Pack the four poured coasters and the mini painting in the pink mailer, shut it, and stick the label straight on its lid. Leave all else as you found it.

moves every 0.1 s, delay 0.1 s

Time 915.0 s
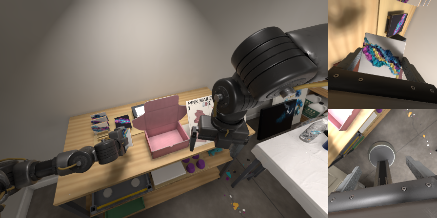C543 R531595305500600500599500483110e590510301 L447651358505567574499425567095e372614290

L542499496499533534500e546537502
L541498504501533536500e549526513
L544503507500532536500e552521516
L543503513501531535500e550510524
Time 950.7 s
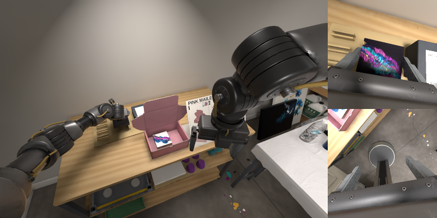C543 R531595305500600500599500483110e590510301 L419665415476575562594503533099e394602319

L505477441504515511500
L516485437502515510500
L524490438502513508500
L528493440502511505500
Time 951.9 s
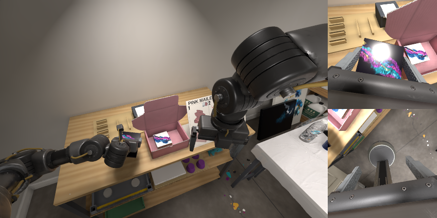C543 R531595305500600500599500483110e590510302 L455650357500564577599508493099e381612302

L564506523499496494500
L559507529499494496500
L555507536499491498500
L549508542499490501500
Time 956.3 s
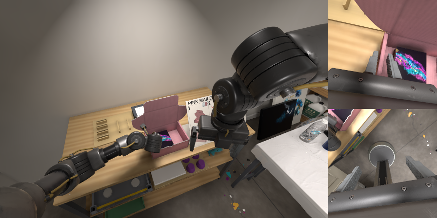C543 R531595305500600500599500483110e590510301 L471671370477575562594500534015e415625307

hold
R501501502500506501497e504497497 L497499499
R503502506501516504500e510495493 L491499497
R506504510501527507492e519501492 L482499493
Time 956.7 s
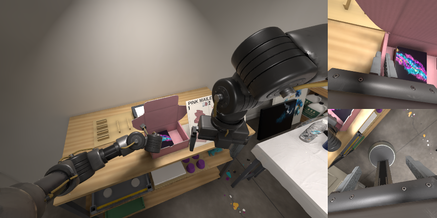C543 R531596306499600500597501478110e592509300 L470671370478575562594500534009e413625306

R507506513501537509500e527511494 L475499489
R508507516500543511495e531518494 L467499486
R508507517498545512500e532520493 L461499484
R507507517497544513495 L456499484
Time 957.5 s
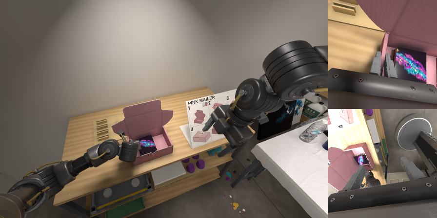C543 R536601318475596509525515404087e612522295 L444671360478575562594500533009e389625293

R506508516489542515500e524523489 L456500482
R505508517487542516495e523524488 L455500482e457477479
R504508517486540517500e521525489 L455500483e457470484
R504508517485540517495 L456500481500500500500e457457494
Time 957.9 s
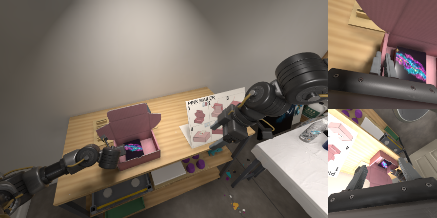C543 R539604325461591514465499406077e621532291 L426671353478575562594500534009e372618285

R504508516484538517500 L456499483e460447502
R503508515483537517495 L456501482e463445501
R503508516481536518500 L454500482e468452492
R503508515480535518495 L454499481e473460485
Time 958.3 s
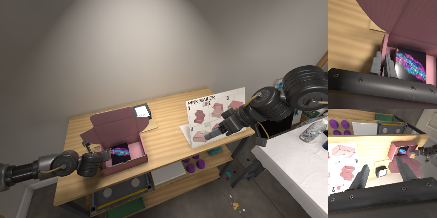C543 R540607331449584519426468441067e628541286 L408671346478575562594500534009e355598284

R502508515479534518500 L455499481
R502508514479532518496 L455499482
R502509514478531519500 L456500481
R502508515478529519496 L455500482
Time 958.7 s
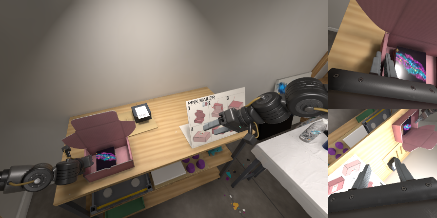C543 R541611338438575523422438493058e632551283 L390671339478575562594500533009e346584277

R501508514478527518500 L456500482
R500507513478525517496 L459499483
R500508512478523517500 L463499484
R500507512478522517496 L469499487
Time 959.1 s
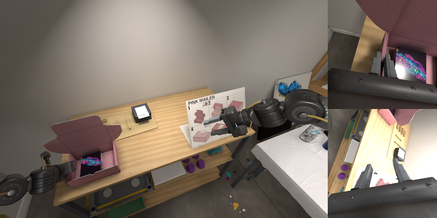C543 R542614343430566526446426541050e634560280 L372671333478575562594499533009e340573270

R501507512478520516500 L476500490
R500506511479518516497e499515498 L485500494500500500527
R500507511480517515500 L493500497
R499507510480516514497
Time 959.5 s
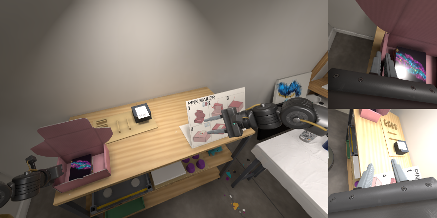C543 R542617348423557529479435573043e634568279 L362671329479575562594499533009e338567267

R499506509481514514500 L500500500499500501500
R499506508482513514500
R500505509483512513500
R500505508483511512495 L501493498
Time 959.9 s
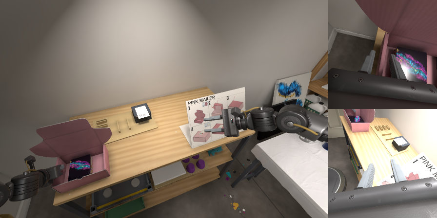C543 R542620352418548531510459591040e633576278 L361671329478576562594500533036e339567267

R499505508484510511500 L502480494
R499505507484509511500 L503469491500503500500
R499505506485508511500 L504464489500508500500
R500503505487507510497 L504463487500514500504
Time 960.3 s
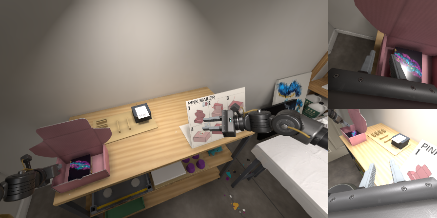C543 R541622355415542532526481595035e631580278 L362664327479576562595500532036e337561265

R499503504489506508500 L505462486500518500500
R499501503492504505500 L504470488500516499500
R499501502 L502484494501509499500
hold
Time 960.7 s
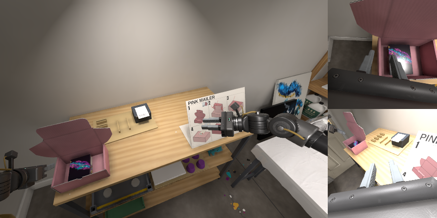C543 R541623357413537533535499594032e630584278 L364650322492576565599501512040e337544260

hold
R500500500
hold
L501499499
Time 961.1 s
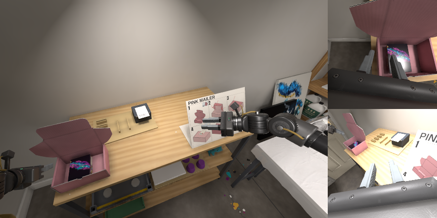C543 R541623357413538533535500594032e630584278 L364649321494575566600500509040e337543259

hold
hold
hold
hold
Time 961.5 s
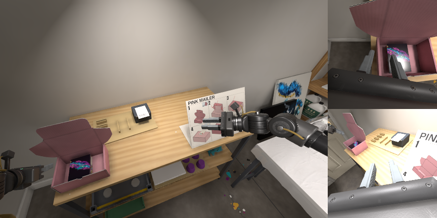C543 R541623357413538533535500594032e630584278 L364649321494575566600500509040e337543259

L499500500
L498499500
hold
hold
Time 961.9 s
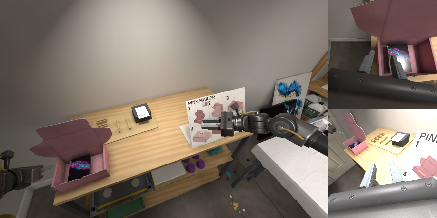C543 R541623357413538533535500594032e630584278 L363649321494575566600500509040e337542259

hold
B500500503
B500500511
B500500524
R499500500 L499500499 B500500537
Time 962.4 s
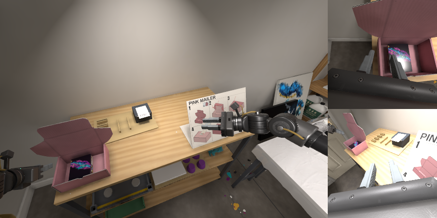C543 R541623357413537533535500594032e630584278 L363649321494575566600500509040e337542259

B500500549
R497500500 L498501498 B500500558
B500500566
R499499500 L499500499 B500500572
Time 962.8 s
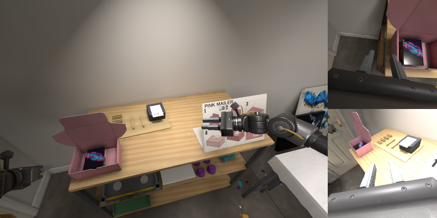C543 R541623358413537533535500594032e630584278 L363649321494575566600500509040e337542259

R500499500 B500500577
B500500579
B500500578
B500500577
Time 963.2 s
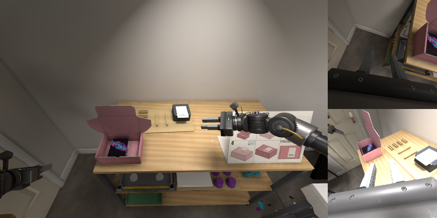C543 R540623358413538533535500594032e629584278 L363649321494575566600500509040e337542259

B500500572
B500500565
B500500555
B500500545
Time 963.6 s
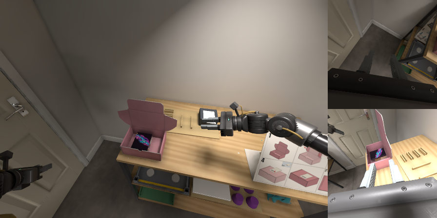C543 R541623358413538533535500594032e630584278 L363649321494575566600500509040e337542259

B500500534
R502500500 L502499501 B500500522
R502500499
R503500499 L502500501
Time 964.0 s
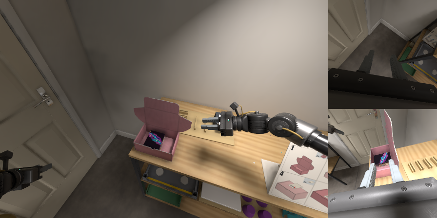C543 R541623358413538533535500594032e630584278 L363649321494575566600500509040e337542259

L501500501
R501500500
hold
hold
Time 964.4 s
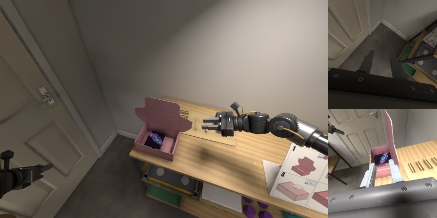C543 R541623358413538533535500594032e630584278 L363649321494575566600500509040e337542259

R483495518 L509500512502512499500
R467490536500499500500 L519499525504524498503
R456487546 L523499533504527497500
R457491544500499499500 L521500533503523497504
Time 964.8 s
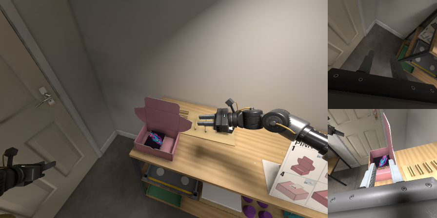C543 R535621365413537532535500594032e623584286 L367649326505573568600499494040e336543261

R460496535 L521499532503520498500
R466501523 L522497530503518499500
R472507513500500500500 L523496529503517499500
R476509509500500500468 L522497529502516499503
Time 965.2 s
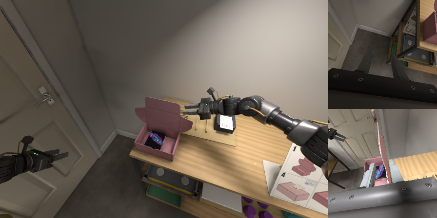C543 R520619378413538531533500594032e608583299 L376649338527570566594497465044e337548262

R484508506 L521497530502515498500
R492504502503500499500 L520497530502514498500
R497501494515500495500 L520495530502514499500
R497501486529500490500e521507485 L520493528502513499503
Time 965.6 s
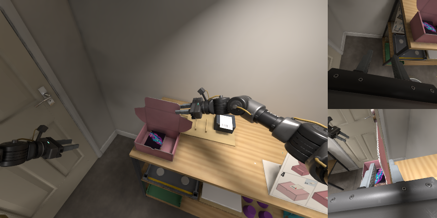C543 R512622381413538531533499594032e601584302 L385647350542567561584496446047e338556266

R497503482538500488500e523512481 L520491527502513499500
R496505481542500487500e519517480 L520491527502512499500
R495508482543500486500e513523480 L519491528502512499500
R494509484544501486500e508525481 L518491529502512499503
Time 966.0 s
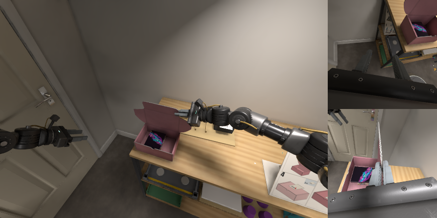C543 R510623376419533548528451582004e608589296 L392644362554565554573497431050e340566273

R494511485544500486500e501528483 L519490529502512499500
R495512486545500485500 L519489528501512499500
R497512489545500485500 L519487527501512499500
R497514490545500485500 L518486527502511499503
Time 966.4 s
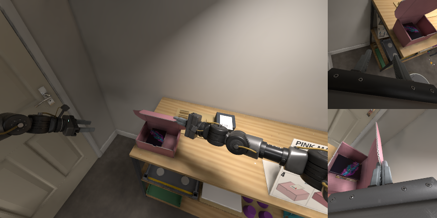C543 R508628369424513564511406532002e609602287 L401640374564563544558497419053e347575286

R498514493544500486500 L518486527502511500500
R498515493544500486500 L518485527502511500500
R498514496543500486500e475521498 L518485527501511499500
R499514498542500486500e472517502 L518486526501510499503
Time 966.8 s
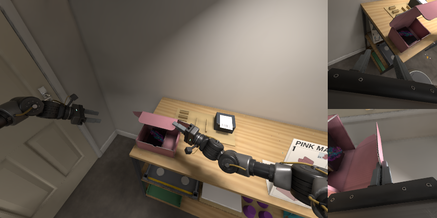C543 R507632366425492565493402480002e604611285 L408635384571561536546499411056e353576297

R499512499540500487500 L519488524502510499500
R499510499534500488512 L520490521502510500500
R499505499520501493500 L522492517501510499500
R499500499505501498527 L524494514501510499503
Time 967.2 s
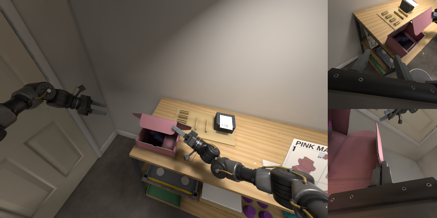C543 R507637365421474556477429433002e593617285 L415630393576559527533500406059e365574312

R499497498496500501500 L525498510502510500500
R502497497493500502516 L526500507502510500500
R511498493489500503500 L527503504501510500500
R521498488485500504506 L529505501501510499504e523495516
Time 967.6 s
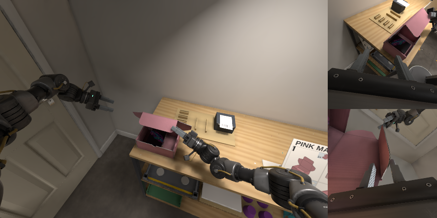C543 R507637365421473556476430433036e593617285 L425629398580558517519502402062e378570324

R526498486486499500500 L530507499502509499500
R524496487491498494505 L531507496502509499500
R520495491497497485500 L531508496502509499500
R516496495503495476504 L528508497501509499500
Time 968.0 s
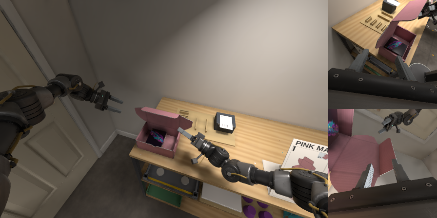C543 R515636360421483559476419446047e607611282 L437631398582556507506504400066e387569329

R515495498507494470500e529444516 L518506499500506500500
R514495500509493467505e523440518 Le505499502
R514495500510493466500e517441517
R514494499511493465505e513441515
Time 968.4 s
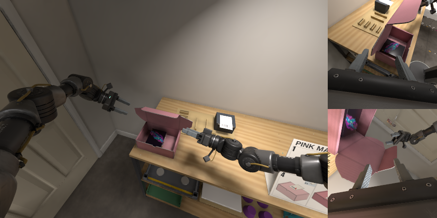C543 R521634358416511554453437439056e618591286 L445633397583556500497504400066e394570332

R514494500510493465500
R516495501510493466505
R516494503509493467500
R516496506509493469500
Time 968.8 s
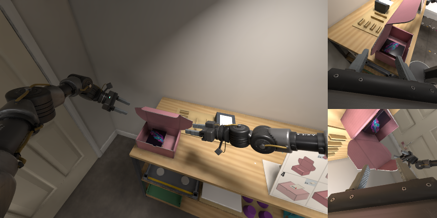C543 R528632359424542550437474427066e623568292 L445633397583556500497505400066e394569332

R511499515507495475500
R505504522504497483500
R501504518502498492500
hold
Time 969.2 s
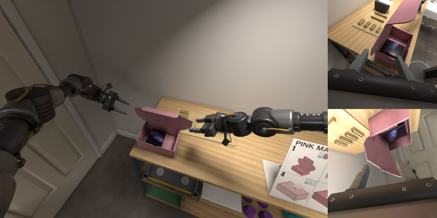C543 R533632364439562550438503421066e618554298 L445633397583556501498505400066e394569332

hold
hold
R500499499
hold
